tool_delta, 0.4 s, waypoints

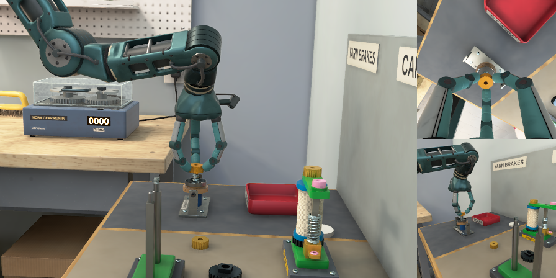R -17 269 1075, 0 100 0, 11 0 -99, 29, tips 0 -23 153, 19 11 152, -20 11 153. Camera 365, 1 20 98, 100 -3 0

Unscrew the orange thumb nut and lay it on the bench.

R499499502500500579503t500499499i502501499m498501499
